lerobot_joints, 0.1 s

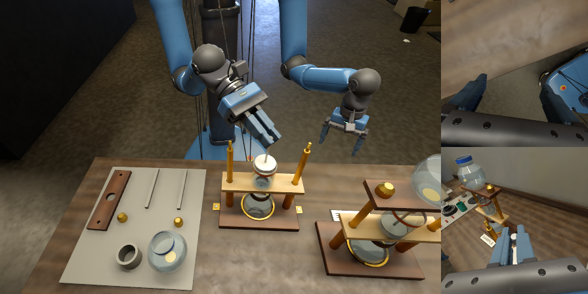R joints -14 20 112 17 -69 167, 660 -8 300, 77 47 -43, 52 -86 0, 13. L joints 11 15 101 1 -111 124, 521 300 79, 9 0 -100, -71 -70 -6, 94. Torso joints 621. Base. Camera 983 -155 648, -67 9 -74, 15 99 -2
{"right_j1.pos": -14.2, "right_j2.pos": 20.2, "right_j3.pos": 112.0, "right_j4.pos": 16.5, "right_j5.pos": -69.2, "right_j6.pos": 166.8, "right_grip.pos": 14, "left_j1.pos": 11.4, "left_j2.pos": 14.6, "left_j3.pos": 101.3, "left_j4.pos": 1.2, "left_j5.pos": -110.8, "left_j6.pos": 123.6, "left_grip.pos": 100, "t1.pos": 621.2, "forward.pos": 0.0, "left.pos": 0.0, "turn_left.pos": 0.0}

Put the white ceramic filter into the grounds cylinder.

{"right_j1.pos": -14.3, "right_j2.pos": 19.1, "right_j3.pos": 111.1, "right_j4.pos": 16.7, "right_j5.pos": -67.2, "right_j6.pos": 166.3, "right_grip.pos": 0, "left_j1.pos": 11.4, "left_j2.pos": 14.6, "left_j3.pos": 101.3, "left_j4.pos": 1.2, "left_j5.pos": -110.8, "left_j6.pos": 123.6, "left_grip.pos": 100, "t1.pos": 621.2, "forward.pos": 0.0, "left.pos": 0.1, "turn_left.pos": 0.0}
